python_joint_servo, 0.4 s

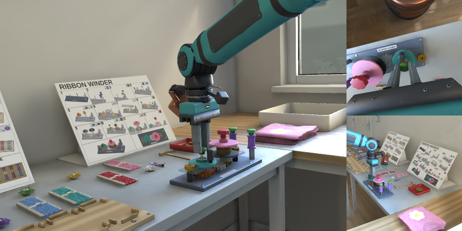R joints 15 -6 116 0 70 -20, 558 -136 89, 0 0 -100, -9 100 0, 22. Camera -60 538 311, 72 -68 -15, -69 -72 -6
arm.servo_j([0.267, -0.108, 2.021, 0.000, 1.226, -0.353])
arm.gripper.move(0.022)

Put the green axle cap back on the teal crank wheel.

arm.servo_j([0.267, -0.105, 2.031, 0.000, 1.214, -0.353])
arm.gripper.move(0.000)
